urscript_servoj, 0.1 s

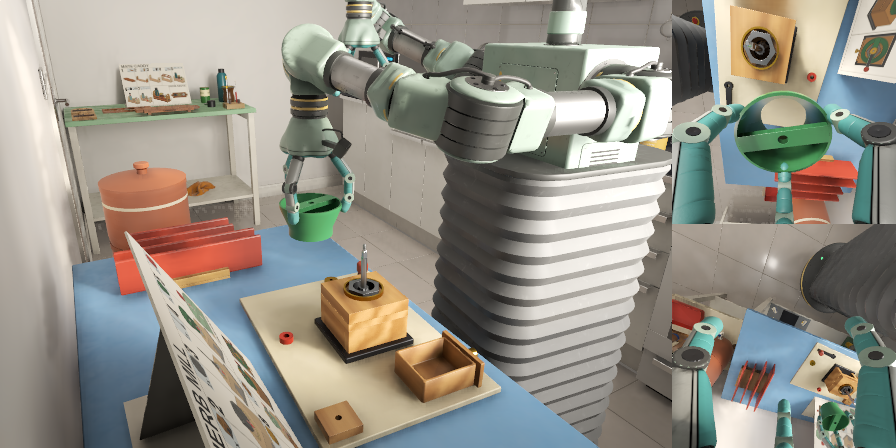R joints 132 67 -94 125 -108 139 100, 314 -323 377, 0 0 -100, 0 100 0, 142, tips 0 -82 147, 71 41 147, -71 41 147. L joints 90 12 -76 78 -140 130 62, 553 32 231, 1 0 -100, 72 70 0, 96, tips 0 57 147, 49 -28 147, -48 -27 147. Torso joints 414. Base. Camera 794 777 513, -33 -86 -38, -93 36 0
servoj([2.3070, 1.1640, -1.6405, 2.1758, -1.8924, 2.4183, 1.7478]) # right
rq_move(0) # right
set_thumb([0.000, -0.082, 0.147]) # right
set_index([0.071, 0.041, 0.147]) # right
set_middle([-0.071, 0.041, 0.147]) # right
servoj([1.5720, 0.2171, -1.3275, 1.3557, -2.4488, 2.2612, 1.0876]) # left
rq_move(83) # left
set_thumb([0.000, 0.057, 0.147]) # left
set_index([0.049, -0.028, 0.147]) # left
set_middle([-0.048, -0.027, 0.147]) # left
set_torso([0.414])
set_base([0.000, 0.000, 0.0000])

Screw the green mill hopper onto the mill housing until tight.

servoj([2.3205, 1.1580, -1.6430, 2.1640, -1.8942, 2.4333, 1.7343]) # right
servoj([1.6020, 0.3272, -1.2829, 1.5228, -2.4532, 2.3795, 1.6984]) # left
rq_move(110) # left
set_thumb([0.000, 0.039, 0.146]) # left
set_index([0.021, -0.013, 0.143]) # left
set_middle([-0.021, -0.012, 0.143]) # left
set_torso([0.408])
set_base([0.000, 0.000, 0.0001])
